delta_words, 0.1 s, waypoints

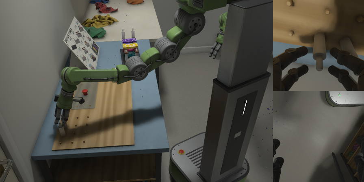R 557 864 1614, 0 100 0, -88 0 -47, 126, tips 18 -74 147, 18 74 147, -18 74 147, -18 -74 147. L -414 823 933, -39 91 -9, 23 0 -97, 37, tips 18 27 147, 18 -26 147, -18 -26 146, -18 26 146. Base. Camera 887, -3 58 81, 100 5 0

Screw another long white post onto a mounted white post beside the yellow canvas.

R away 1 tipaway 0 L right 1 close 25t500486500i500513500m500513500r500488500 B500500500
